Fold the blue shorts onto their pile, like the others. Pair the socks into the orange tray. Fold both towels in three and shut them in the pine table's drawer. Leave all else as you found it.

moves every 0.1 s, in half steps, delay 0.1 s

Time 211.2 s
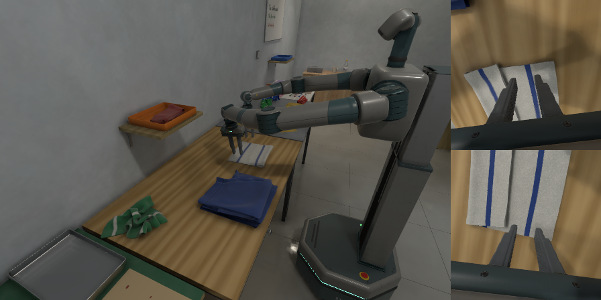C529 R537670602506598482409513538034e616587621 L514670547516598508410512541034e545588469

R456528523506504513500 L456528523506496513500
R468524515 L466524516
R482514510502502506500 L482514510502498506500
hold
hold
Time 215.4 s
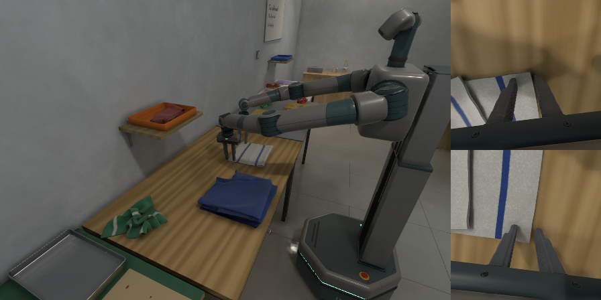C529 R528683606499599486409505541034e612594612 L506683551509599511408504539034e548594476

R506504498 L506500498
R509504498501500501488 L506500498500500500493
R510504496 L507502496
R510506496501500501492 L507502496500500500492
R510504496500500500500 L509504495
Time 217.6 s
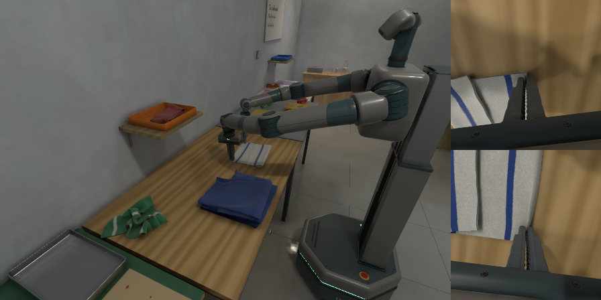C529 R530683605498599486409504542004e615597615 L508683550509599512408504539004e547594474

R506504500 L504504496
R507496499501498501500e507522496 L507496496500500503500
R511484498501498504500 L509486495500498506500
R517468495502498509500 L515470492504498510500
R523452493505498512500 L522454489505498514500
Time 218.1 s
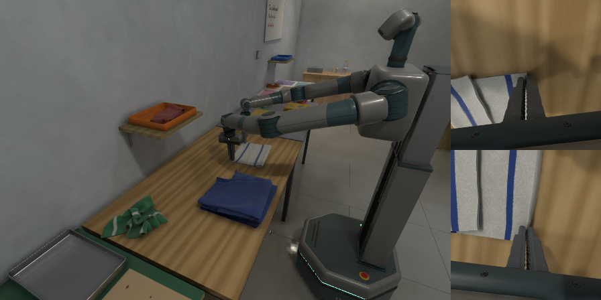C529 R531681605496599487409502541004e618600618 L509681550507599512408502538004e546593470

R529444490506498516500 L528446486506498516500
R535444488507500517500 L534446484507498517500
R539450487507502517500 L536450484507498517500
R541456485507502517500 L541454483509498519500
R543462483507502520500 L543458483509496519500
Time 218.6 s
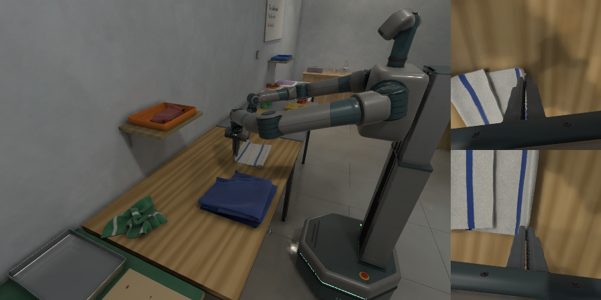C529 R537672603485599492409490541004e630599632 L515672547495599516408489537004e543587455

R545466481509504522500 L546466480507496520500e496478447
R549476480510504523500 L551476479509496522500
R552486480510504523500 L552486478509496525500
R554496479510502526500 L552494478510496526500
R552500478511502528500 L552500478511496528500
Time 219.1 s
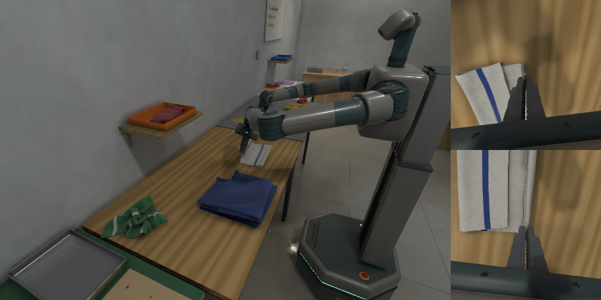C529 R546666599470595499413473542004e642600642 L524666543479595522410472533004e543585444

R551504479511502528500 L552504478511496528500
R551506479511502528500 L552506478511496528500
R551510479511502528500 L552510478511496528500
R551512479511502528500 L551512479511496528500
R549518480510504526500 L549518477511496528500
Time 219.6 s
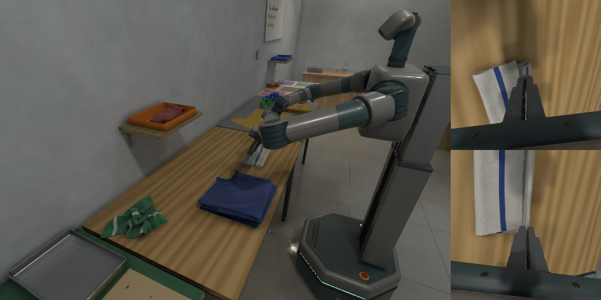C529 R558668594450586508422451539004e654607646 L536668538459586530417451527004e545592437

R546524480511504525500 L548524479510496526500
R544532480510504523500 L544530480510496523500
R538534480509504522500e532540493 L539534484509496522500
R524526470505502517500e489484502 L531530486507498517500
R516518473e441418512 L523522490505498512500
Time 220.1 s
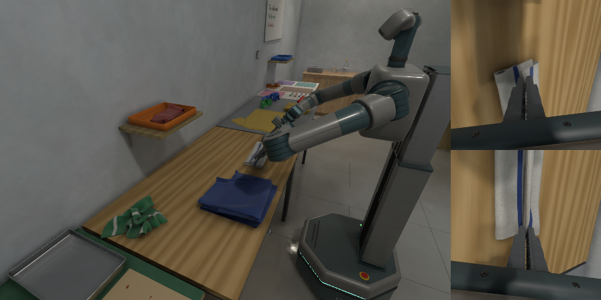C529 R565674590438577514431438538004e661615645 L544674535446577534425438522004e549604435

R515510492504500504500e414368518 L515514492502498509500
R514508509503502500500e433386515 L510510496
R512504516e461426508 L506504498501500504500
Re484468503
hold
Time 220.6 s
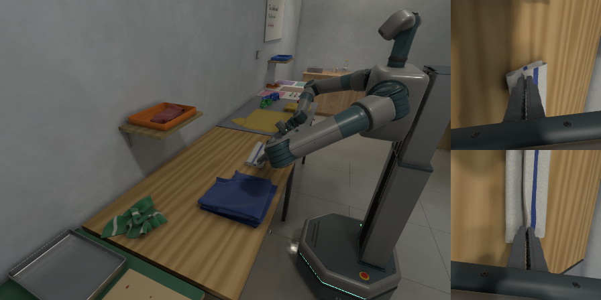C529 R568676589435575516434435537004e650596648 L546677533442574535428434520004e551607435

L501498499
hold
R506500498500500497500 L503498497499500499500
R510500494498498494500 L507496496498500494500
R516498491495498491523 L510492494496502490523e492476497
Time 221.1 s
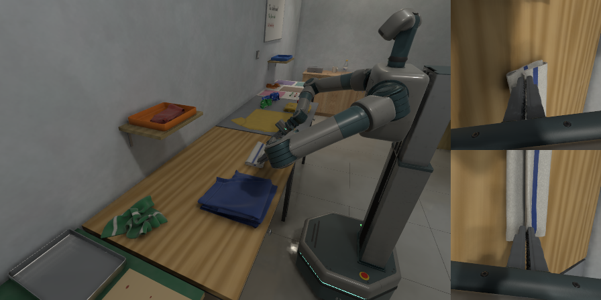C529 R568676589437576515433436537004e650596648 L547677533443574535427434520004e550607435

R515494492494498487500 L510488494494502484500
R512492495494498487500 L509488495494502484500
R507494496496498490500 L509492498
R513496494498498491525 L514494495496502490500
R535498485495498486500 L535498485495502486500
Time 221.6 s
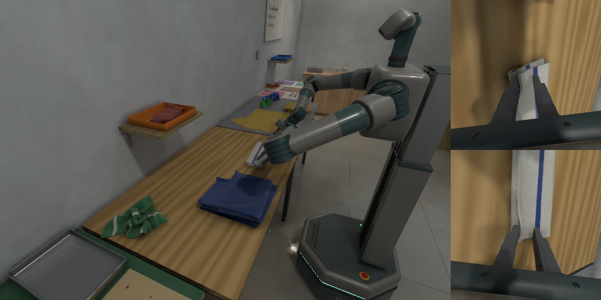C529 R570676588443581511427443539029e649592649 L548675532450580533422442523027e549602435

R552496478493498480503 L552496478491504478505
R562494474490496477500 L564494473489504472500
R560484474490496474504 L561484475488504471503
R554470476489496472500e495452510 L554470479489504470500
R544454480489496472503e490440506 L543454483489504472503
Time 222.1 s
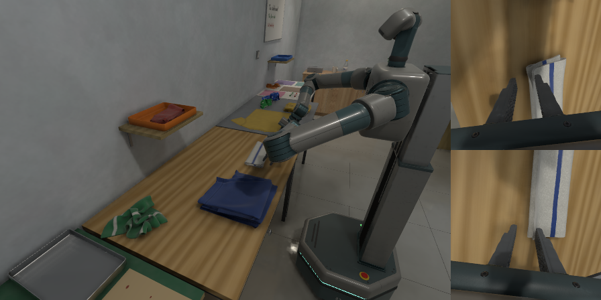C529 R581674583456590505418458540036e650587651 L559673528466590528414459529035e548598433

R535442482490496477500e491434508 L533442486490504474500
R526440487493496480500 L525440491491504478500
R517448493494498484500 L516448494494504484500e487450501
R512462495 L510462496495502488500
R506478498498500494500 L506478498
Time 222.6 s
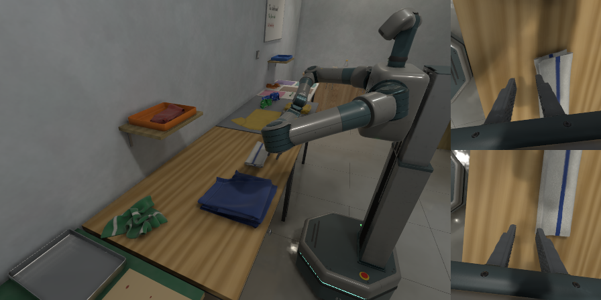C529 R586663581468595498413472540039e649576652 L564662526480595523410473534038e545588433

L501490499499500496503
hold
L501498499500500500500
hold
hold
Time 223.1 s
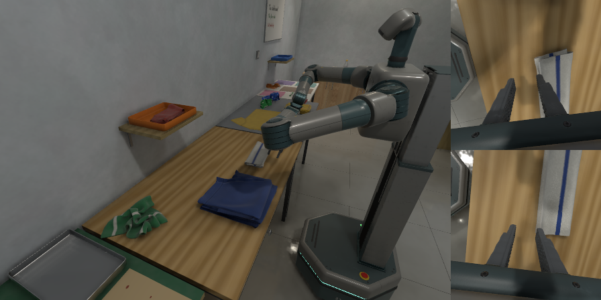C529 R587662580470595498413473540039e649575652 L564661526482596522409475534041e545586433

hold
hold
hold
hold
R500500500
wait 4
B497503500
B492508500
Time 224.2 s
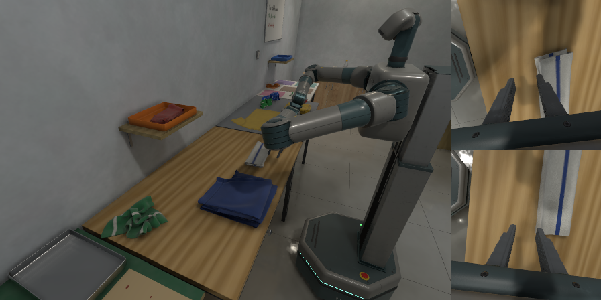C529 R586662580470595498413473540039e649575652 L564661525482596522409475534041e545587432

B486515500
B480521500
B474527500
B469532500
B465537500
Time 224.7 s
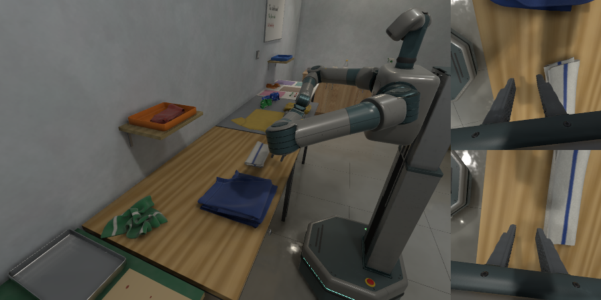C529 R591662567470595498413473540039e654575636 L569661512482596522409475534041e550586416

B461541500
B457545500
B454548500
B452550500
B450551500
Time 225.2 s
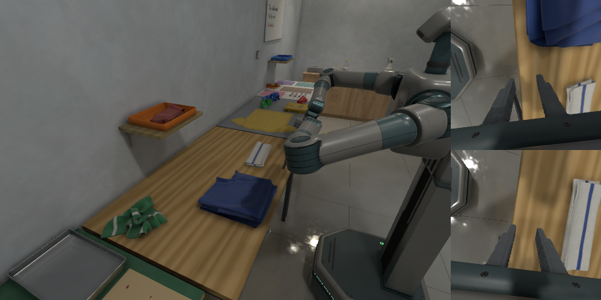C529 R601662536470595498413473540039e664575604 L579661481482596522409475534041e560586385

B450551500
B450551500
B451550501
B453549501
B456546500
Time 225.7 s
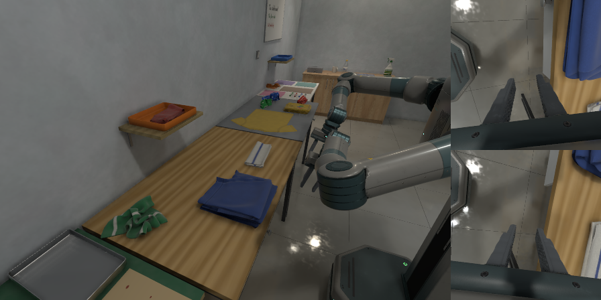C529 R614662497470595498413473540039e676575568 L592661441482596522409475534041e572587349

B459543500
B463538500
B468534500
B473529500
B478523500
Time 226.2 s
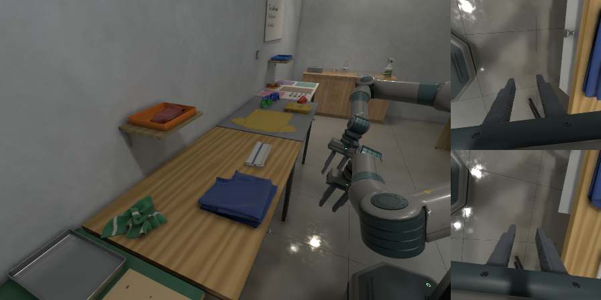C529 R622662472470595498413473540039e684575542 L599661417482596523409475534041e580587323

B483516500
B490510500
hold
hold
hold
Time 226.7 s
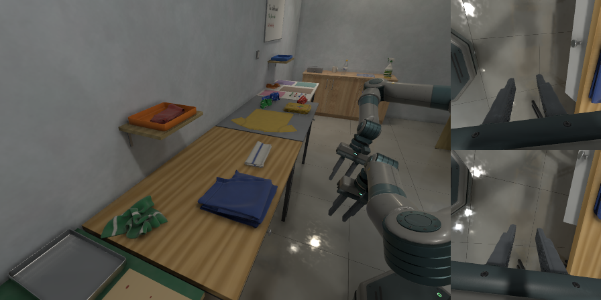C529 R624662464470595498413473540039e686575536 L602661409482596523409475534041e583587316

hold
hold
hold
hold
hold
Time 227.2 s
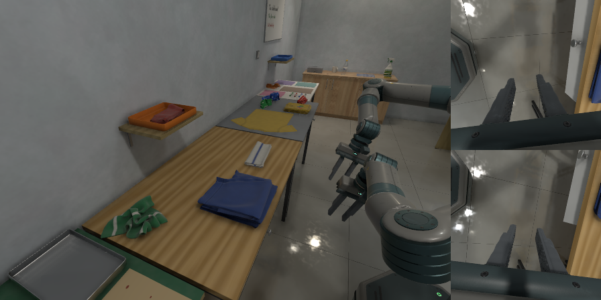C529 R624662464470595498413473540039e686575536 L602661409482596522409475534041e583587316

L496504501504494499500
L489512502510488496500
L479522503519480494500
L470528505524474494504
L466532507527470494500
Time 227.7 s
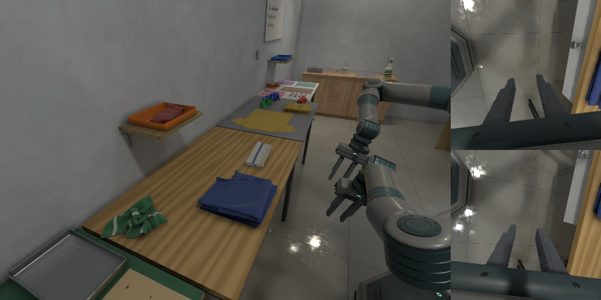C529 R624662464470595498413473540039e686575536 L600664410482595527406475525042e585590311

L464534508529468496500
L464534508529466496500
L465532509530466497500
L466532507528464499500
L467532508527464500504
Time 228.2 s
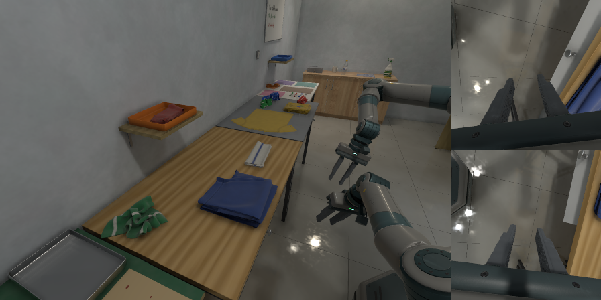C529 R624662464470595498413473540039e686575536 L592671412477589541403476497045e590600302

L466532507527464503500
L465530509527464503500
L465530509525464504500
L467528511525462504500
L465530509525462507500
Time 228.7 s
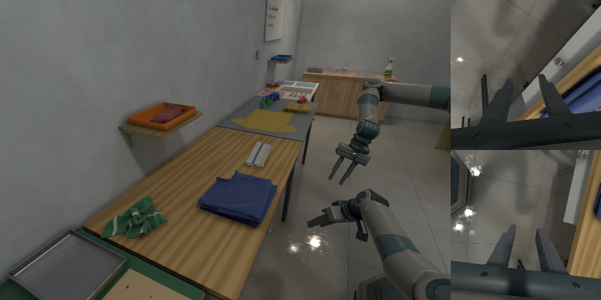C529 R624662464470595498413473540039e686575536 L584679414463579549409479465049e597612298

L467528508524462508500e534562508
L468526507522462507500
L473522506522462507500
L476520506524462506500
L477520504524462506503
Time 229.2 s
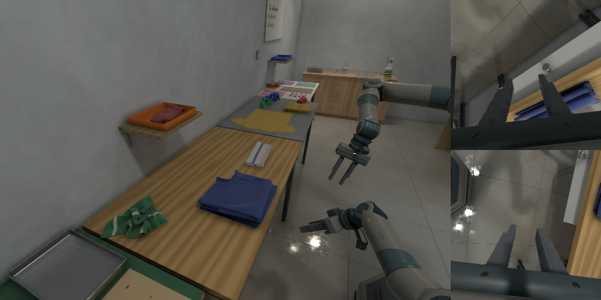C529 R624662464470595498413473540039e686575536 L578684416448570549421483441049e604625299

L477518504524462506500
L476520506524462508500
L474520507524462508500e541560531
L468524507525462510500
L460530512523464511500
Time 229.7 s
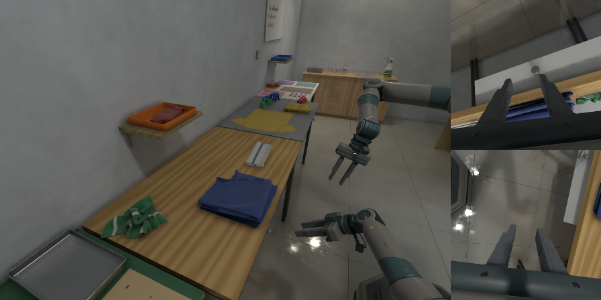C529 R624662464470595498413473540039e686575536 L571689418431558543443494418052e613638304

L447540518522468513500
L430548527515476511500
L420554534e503522564
L426548534e490506557
L440536526
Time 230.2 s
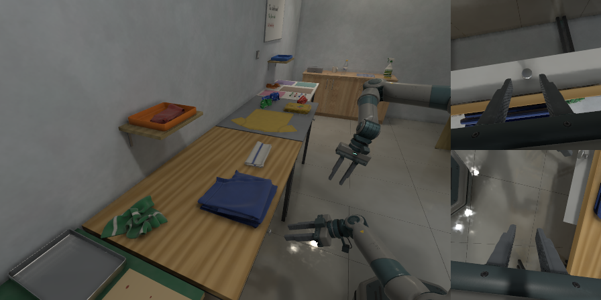C529 R624662464470595498413473540039e686575536 L559698423422550537457500410052e618646316

L464520516
L483508507
hold
hold
hold
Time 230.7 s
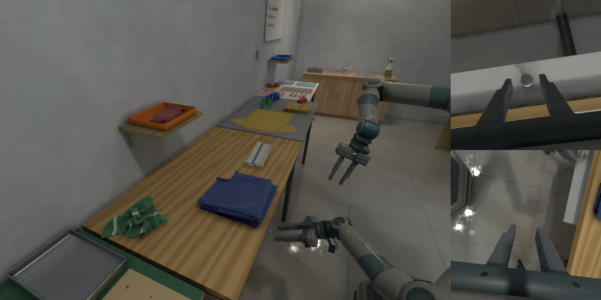C529 R624662464470595498413473540039e686575536 L553702426422550537457500410052e617646319

L496500501
L490504504
L483506507501500499500
L475510509
L470510511
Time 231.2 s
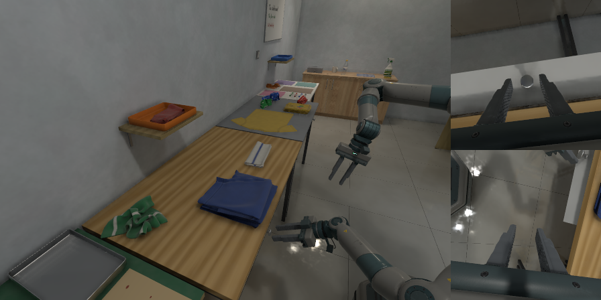C529 R624662464470595498413473540039e686575536 L550703427422550537457500410052e616646321

L471512512
L475508511
L483508507
L489504502
hold
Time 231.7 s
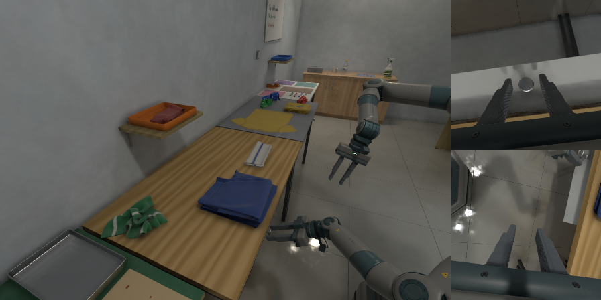C529 R624662465470595498413473540039e686575536 L545705429422550537457500410052e616646324

hold
hold
L501498499500500500460
L501498499500500500460
L501498499500500500460
L501498499500500500490
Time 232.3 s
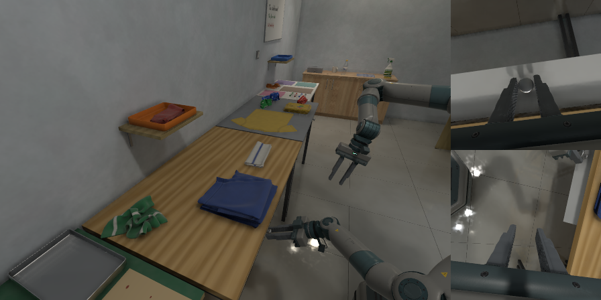C529 R624662464470595498413473540039e686575536 L545705429422550538457500410029e616646324

L501498499500500500490
L501498499500500500490
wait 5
L504498499
L507498496
L512498495e497498497
L516498491
L517498493
L519498491
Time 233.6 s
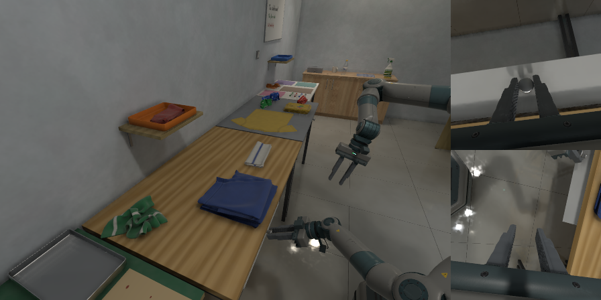C529 R624662465470595498413473540039e686575536 L547705428422550538457500410029e616646323

L517498493
L519498491
L517498493
L517496493
L517496493
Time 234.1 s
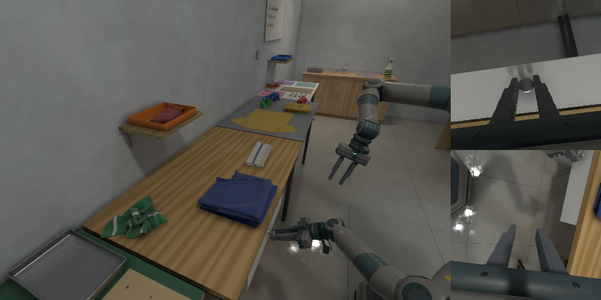C529 R624662465470595498413473540039e686575536 L550705427422550538457500410029e617646321

L516496494
L513496494
L512498495
hold
hold
